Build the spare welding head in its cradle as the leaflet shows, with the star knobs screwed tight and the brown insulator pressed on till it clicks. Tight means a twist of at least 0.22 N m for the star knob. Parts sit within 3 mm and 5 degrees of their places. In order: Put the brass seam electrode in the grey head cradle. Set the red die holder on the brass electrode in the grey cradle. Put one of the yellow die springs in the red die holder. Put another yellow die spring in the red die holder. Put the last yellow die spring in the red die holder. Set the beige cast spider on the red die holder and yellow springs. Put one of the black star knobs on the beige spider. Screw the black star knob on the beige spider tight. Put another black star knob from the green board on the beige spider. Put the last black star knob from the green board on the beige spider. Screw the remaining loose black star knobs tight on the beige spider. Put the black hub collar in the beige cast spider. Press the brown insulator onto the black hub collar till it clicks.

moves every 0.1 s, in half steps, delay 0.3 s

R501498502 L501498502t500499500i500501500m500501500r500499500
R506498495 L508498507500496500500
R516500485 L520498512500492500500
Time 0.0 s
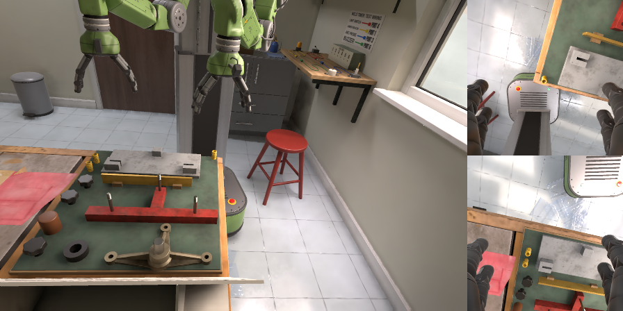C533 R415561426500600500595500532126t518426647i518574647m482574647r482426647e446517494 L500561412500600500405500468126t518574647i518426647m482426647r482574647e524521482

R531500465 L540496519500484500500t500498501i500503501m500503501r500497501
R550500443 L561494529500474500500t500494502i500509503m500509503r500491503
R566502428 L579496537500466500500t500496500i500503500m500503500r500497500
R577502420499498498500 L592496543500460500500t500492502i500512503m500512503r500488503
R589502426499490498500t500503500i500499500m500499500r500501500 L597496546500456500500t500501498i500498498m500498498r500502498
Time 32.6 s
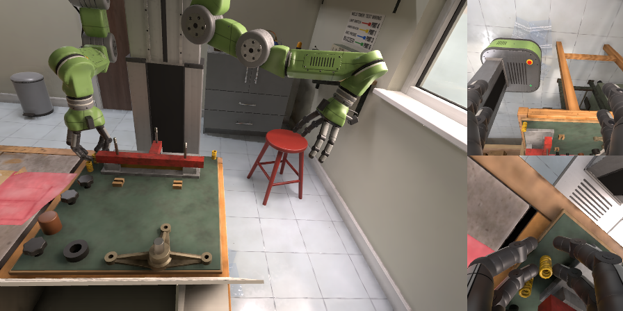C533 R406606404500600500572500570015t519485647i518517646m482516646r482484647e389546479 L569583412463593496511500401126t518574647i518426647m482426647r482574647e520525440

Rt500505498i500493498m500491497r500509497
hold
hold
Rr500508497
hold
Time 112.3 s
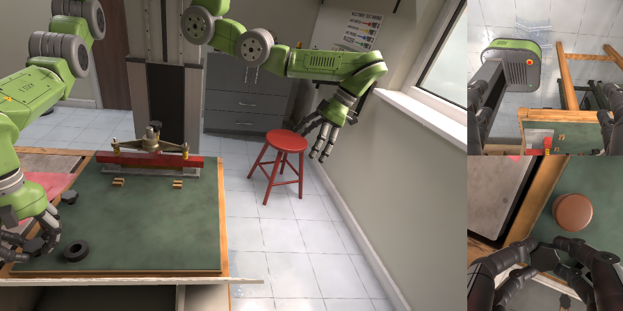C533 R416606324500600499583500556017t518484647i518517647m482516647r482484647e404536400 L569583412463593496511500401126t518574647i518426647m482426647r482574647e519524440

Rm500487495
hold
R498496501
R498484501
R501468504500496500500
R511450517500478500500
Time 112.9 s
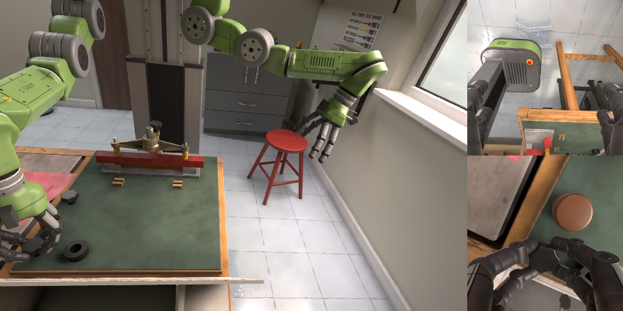C533 R416606324500600499583500556013t519485646i518514646m482514646r482485646e404536400 L569583412463593496511500401126t518574647i518426647m482426647r482574647e519524440

R523444533500456500500
R535456549500434500500
R543474555501420502500
R545482558501414502500
R547484560501412502500
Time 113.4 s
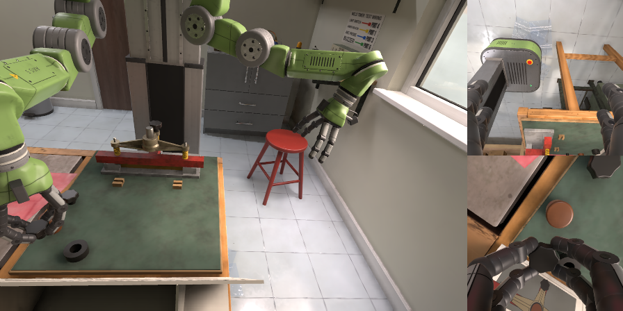C533 R420595328501600498567501574013t519485646i518514646m482514646r482485646e405533404 L569583412463593496511500401126t518574647i518426647m482426647r482574647e519524440

R547484560501412502500
R547484560503412500500
R547484560503412500500
R545484558502414499500e500504533 Le500498500
R545482558502414499500
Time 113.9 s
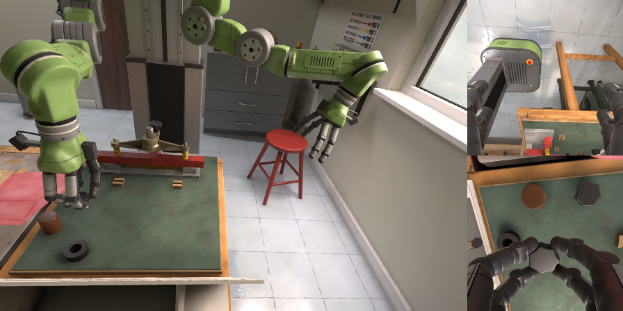C533 R433590344500600499491501600013t519485646i518514646m482514646r482485646e406531416 L569583412462593496511500401126t518574647i518426647m482426647r482574647e519524440

R545484558500412500500
R545484558500414500500
R545484558503414500500
R545482558503414500500
R545482561502412499500
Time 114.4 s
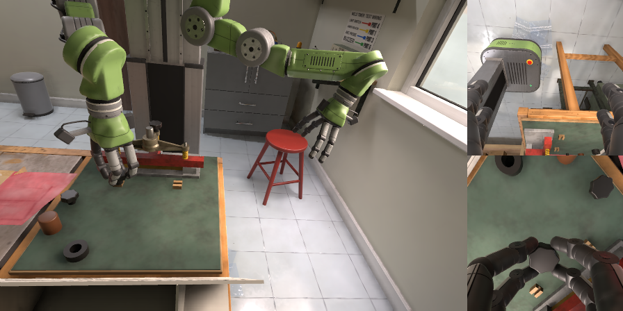C533 R446586360500600499420501560013t519485645i518514646m482514646r482485646e406530426 L569583412463593496511500401126t518574647i518426647m482426647r482574647e519524440

R544484560502414499500
R545484558502414499500
R545484558502414499500
R544484560502412499500
R544482560502412499500
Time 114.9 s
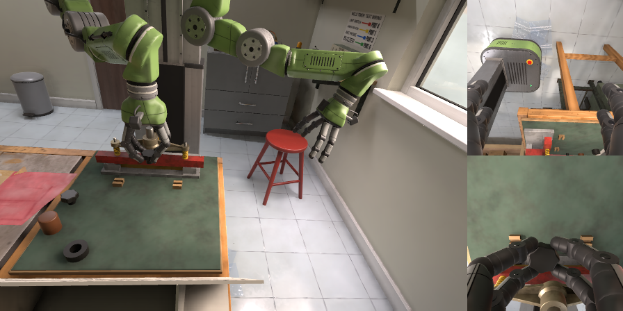C533 R459581376500600499402500481013t519485645i518514646m482514646r482485646e406527432 L569583412463593496511500401126t518574647i518426647m482426647r482574647e519524440

R544482557502416499500
R542484554500422500500i501487495m501488495r501514494
R535488549502430499500
R523498533502452499500
R511506517502474499500
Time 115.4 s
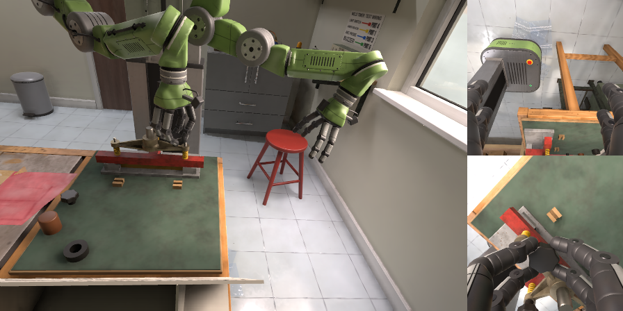C533 R472577392500600500447500415013t519485645i518514646m482514646r482485646e408527434 L569583412463593496511500401126t518574647i518426647m482426647r482574647e519524440

R503506508
R500502503502498499500
hold
R498500501500500500500
hold
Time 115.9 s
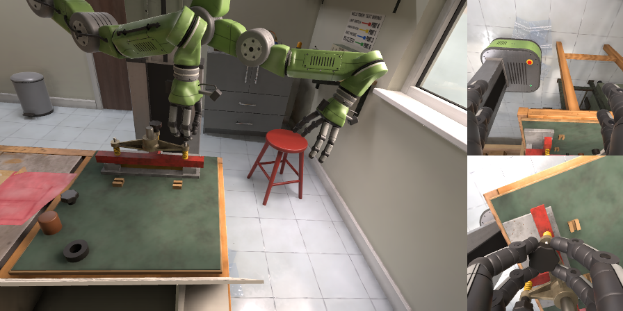C533 R477577398500600501477501403013t519485645i518514646m482514646r482485646e410527434 L569583412463593496511500401126t518574647i518426647m482426647r482574647e519524440

hold
R496500495
R494502492501502502500e506506495
R496502495e508512494 Le500500500
R499504498
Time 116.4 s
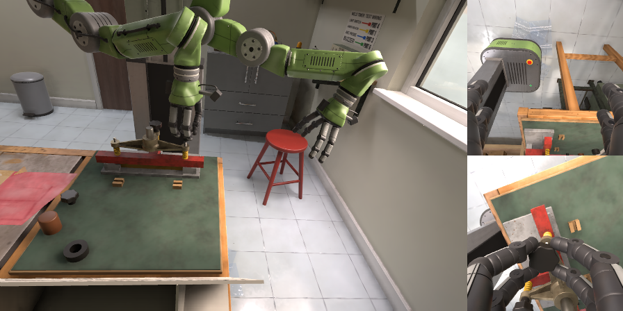C533 R477577398500600501477501403013t519485645i518514646m482514646r482485646e410527434 L569583412463593496511500401126t518574647i518426647m482426647r482574647e519524440

R497506500
R498506501
R498510501i501488495m501488495r501514494
R498510501
R498506501i501488495m501488495r501514494
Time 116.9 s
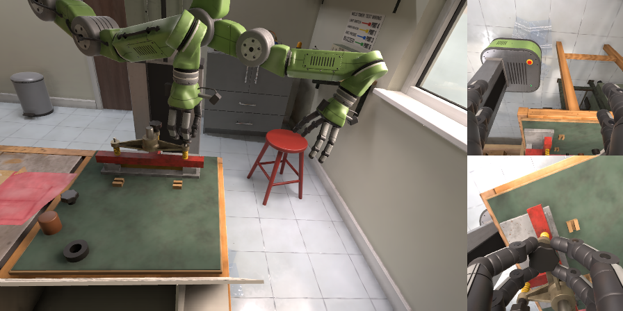C533 R476579397499600501476501403013t519485645i518514646m482514646r482485646e411529433 L569583412463593496511500401126t518574647i518426647m482426647r482574647e519524440

Ri501488496m501488496r501514495
Ri501488496m501488496r501514495
Ri501488496m501488496r501514495
R498500501500508500500t499508497i501488495m501488495r501514494
R496500501500548500500i501488495m501488495r501514494
R496500501500594500500i501488495m501488495r501514494
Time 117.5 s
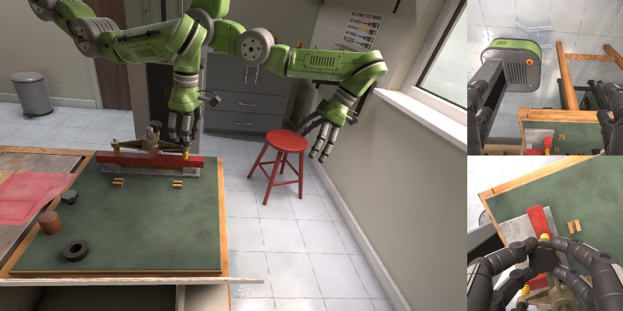C533 R476580397499600501476501403013t519485645i518514646m482514646r482485646e411530433 L569583412463593496511500401126t518574647i518426647m482426647r482574647e519524440

R496500501500614500500i501488496m501488496r501514495
R497500502502616499500i501488496m501488496r501514495
R497500502502618499500i501488496m501488496r501514495
R497500502500618500500i501488496m501488495r501514494
R498502504500616500500i501488496m501488495r501514494
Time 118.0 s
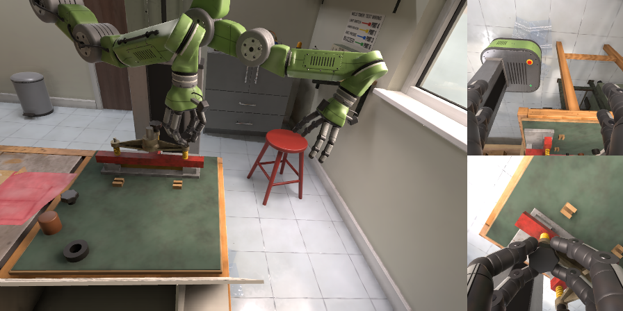C533 R476580397500600502419501441013t519485646i518514646m482514646r482485646e410533433 L569583412463593496511500401126t518574647i518426647m482426647r482574647e519524440

R498502504499616498500i501488496m501488495r501514494
R498500504500618500500i501488495m501488495r501514494
R500500503502618499500i501488495m501488495r501514494e501508502
R500502503502616499500i501488495m501488495r501514494
R500500503500616500500i501488495m501488495r501514494e503504500
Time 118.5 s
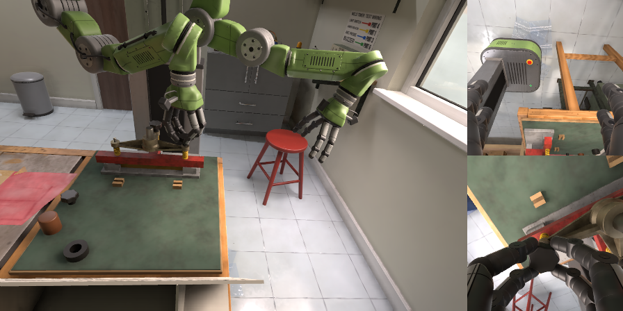C533 R476580398503600500412502547013t519485646i518514646m482514646r482485646e410540434 L569583412463593496511500401126t518574647i518426647m482426647r482574647e519524440

R500500503500618500500i501488496m501488496r501514495e501498502
R501500502500618497500i502489496m501488496r501514495e503498500
R501500502500618497500i502489496m502488496r501514495e504498499
R500500500502618499500i502488496m502488495r502514494e506496498
R500500500500616500500i502488496m502488495r502514494e508498497
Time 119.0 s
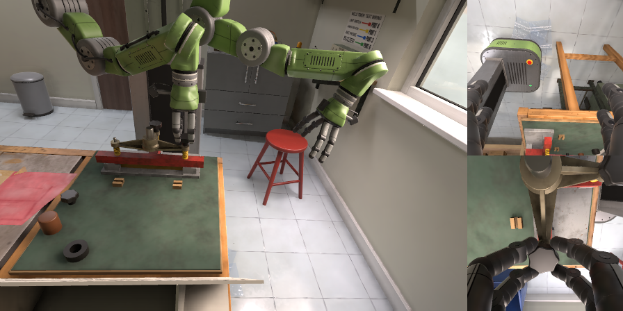C533 R477580398502600498504502600013t519485646i518514646m482514646r482485646e411542434 L569583412463593496511500401126t518574647i518426647m482426647r482574647e519524440

R500500500500616500500i502488496m502488495r502514494e508498497
R500500500500618497500i502488495m502488495r502514494e505494496
R499500498500618497500i502489495m502488495r502514494e503492498
R499500498500618500500i502489496m502488496r502514494
R499500498500618500500i502488496m502488495r502514494
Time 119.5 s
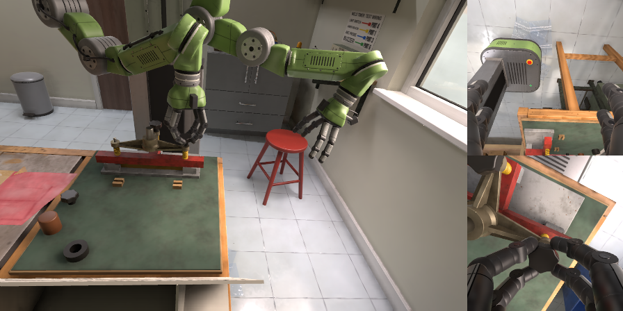C533 R477580398499600497592502540013t519485646i518514646m482514646r482485646e412541433 L569583412463593496511500401126t518574647i518426647m482426647r482574647e519524440

R497500500499616498500i502488496m502488495r502514494
R497500500499616498500t499506498i501491497m501491497r501511496
R496500498500618500500t500502499i500497499m500497499r500504499
R497500500502608499500t500499500i500501500m500501500r500499500
R497502500500566500500t500499500i500501500m500501500r500499500
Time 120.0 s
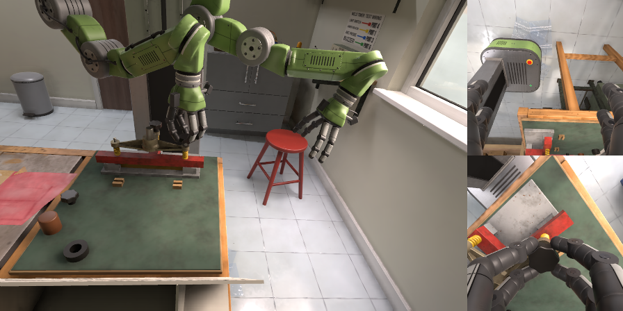C533 R477581397498600499576501435013t519485646i518514646m482514646r482485646e414543432 L569583412463593496511500401126t518574647i518426647m482426647r482574647e519524440

R498500501500522500500t500498500i500502500m500502500r500499500
R498500501t500498500i500502500m500502500r500498500
Rt500494500i500507500m500507500r500494500
Rt499491500i500508500m500508500r500491500
R500500503499500498500i500507500r500490500
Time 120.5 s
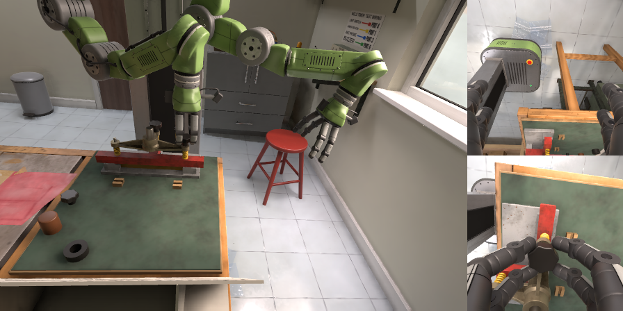C533 R477581397498600501522501402018t519482646i518516646m482516646r482483646e415544431 L569583412463593496511500401126t518574647i518426647m482426647r482574647e519524440

Rt500498500r500495500
R497496502r500499500
R496484501m500501500
R497468500
R498444501
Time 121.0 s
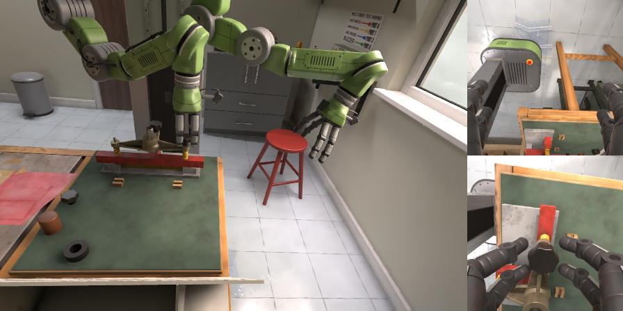C533 R477581397498600501522501402034t518474646i518524646m482524646r482474646e414545431 L569583412463593496511500401126t518574647i518426647m482426647r482574647e519524440

R494426499500496500500
R474426490500474500500
R454444477500450500500i500501500m500501500
R441480467500430500500
R431516460500420500500t500499500e467504510
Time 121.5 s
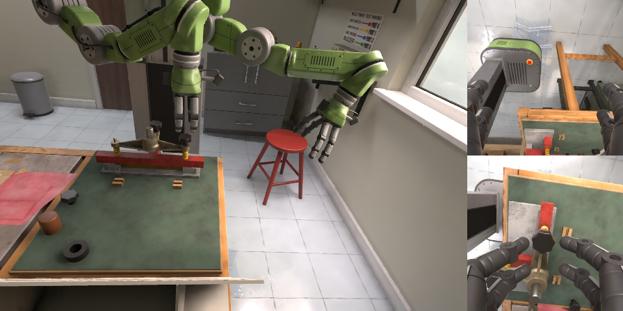C533 R476567396499600500526501403034t519475646i518525646m482525646r482474646e414534432 L569583412462593496511500401126t518574647i518426647m482426647r482574647e519524440

R428534460501418502500
R428536460501416502500i500501500m500501500r500499500
R430534458500416500500
R428536460500418500500
R428536460498418501500
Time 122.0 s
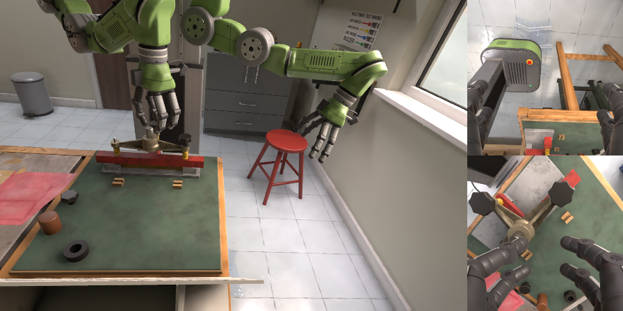C533 R459567386499600501582501443035t519474646i518526646m482526646r482474646e405528434 L569583412463593496511500401126t518574647i518426647m482426647r482574647e519524440

R428536460498416501500t500499500i500501500m500501500
R428536460500416500500
R428536460499418498500r500499500
R430534458497418500500
R428534460498416501500t500499500i500501500m500501500
